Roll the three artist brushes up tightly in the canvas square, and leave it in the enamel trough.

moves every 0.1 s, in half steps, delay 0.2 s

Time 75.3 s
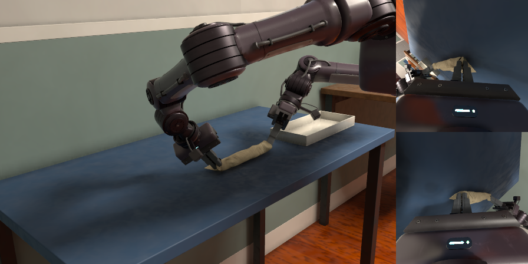C516 R550602561449573454474436428002e658557582 L510601525552572546426565481003e507519432

R496498508449562465500e494512485 L493500508460438453500
R499500506461546474500 L498500504471454464500
R501498504475528484500 L500498503480472477500
R503498500488514491500 L501498502490486490500
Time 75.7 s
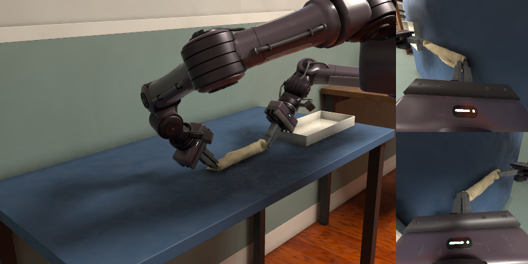C516 R549602563447569452435430470002e657559580 L508602526554569549465571439003e507521433

hold
R503500500 L503498498500500500500
hold
hold
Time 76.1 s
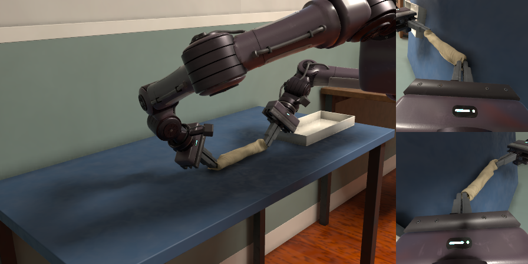C516 R549602563446569451429432482002e657559579 L508602526554568549476569432003e508521433

hold
R503490500 L503490500
R503478500e499488516 L503480500
R504464502e503478528 L504464502
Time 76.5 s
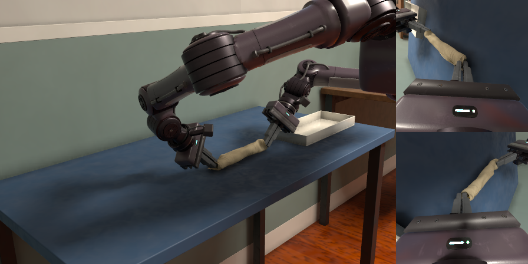C516 R549602563446569451429432482002e657559579 L508601526555568549476569432003e508521433

R509452506e507470532 L509452506
R523450520e518464534 L523450520
R540458537e532458539 L540456537
R556466555e548446544 L556464555
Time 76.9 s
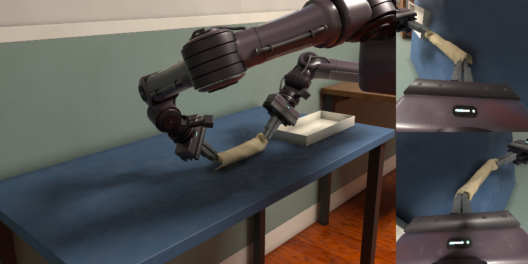C516 R550593564446569451429432482002e660553586 L509593527554568550476569432003e507518431

R565472567498498501500e554442539 L566470565500498500500
R568476571e554442532 L571474569
R570480570e551446525 L571478569
R570484570e545456516 L571486569
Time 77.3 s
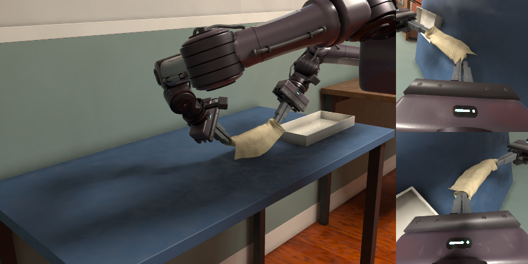C516 R562586577446568451430431482002e672541594 L521586540554568550476569432003e506520436

R570494570500498500500e541456512 L571494569
R571500572e533458510 L573498571500498500500
R571502572e527458510 L573500571
R571504569e521456512 L571502569
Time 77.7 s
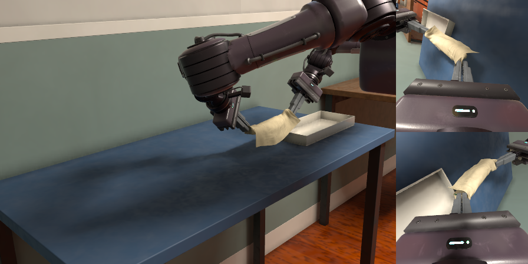C516 R577584593447568450430431481002e683531597 L537584556554568550477569431003e506526449

R571502572500498500500e511454514 L571502569
R569502573e502458513 L571502569501498502500
R568502571e495462514 L571502569
R569502569e488464514 L570502567500498500500
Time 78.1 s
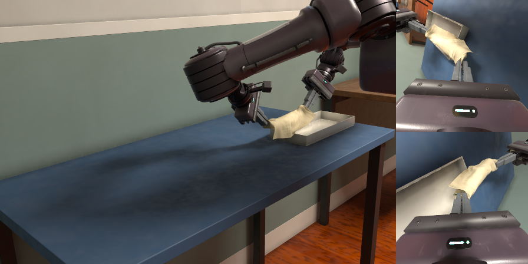C516 R595585612447568449430431481002e687521599 L555585574553568550477569431003e508531465

R569502569e477466520 L569502566
R566502565500498497500e462466519 L566500565502498499500
R560502560e450466520 L561500559
R545500544e454474519 L544500542e538522551
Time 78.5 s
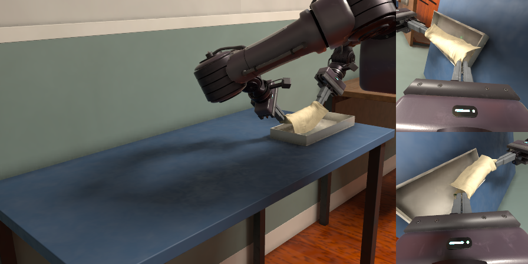C516 R608586626447568449430431481002e684513602 L569586588553568550478569431003e515535482

R529498526e464484512 L529500526e536528531
R513498508 L513500508e520516517
hold
R500500493500500500500 L499498496
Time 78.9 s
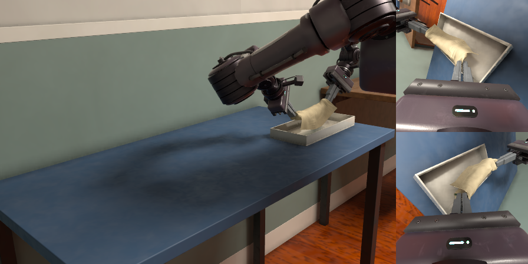C516 R617586635448568449430432480002e678508604 L578586597553568551478569431003e521539489

L500498497
hold
hold
R498496494 L498498497
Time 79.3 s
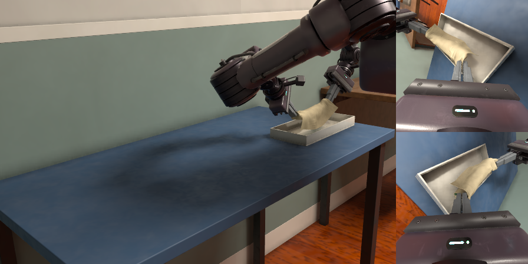C516 R617586635448568449430431480002e678509604 L578586597553568551478569431003e521539489

R498496491 L496498495
R498498491
hold
hold
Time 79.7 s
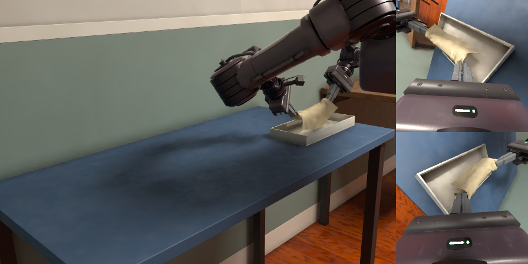C516 R617586635448568449430432480002e678509604 L577586597553568551478569431003e521539489

hold
hold
hold
hold
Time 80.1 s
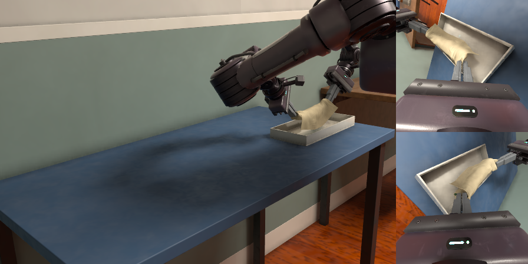C516 R617586635448568449430431480002e678509604 L577586597553568551478569431003e521539489

R501500494 L499500496
R501510494502500499500 L501510494498500501500
R501522492e496500501 L502524493
R503536488503500498500e501502502 L503538490497498502500
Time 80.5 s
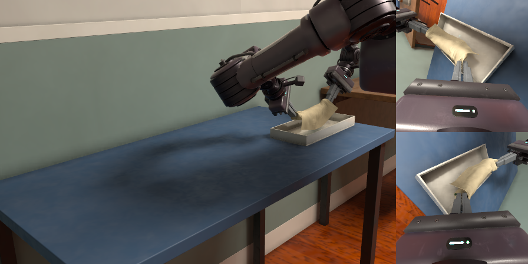C516 R617587634448569449430432480002e678509604 L577587596553568551478569431003e521539489

R505546486504502495500e502508499 L505546486497496502500
R511546482497508492500e503514498 L512544483493492498500e518528494
R517538480490516487500 L516538478488486491500e526542488
R522522476484526482500 L521524474482476483500e534552479
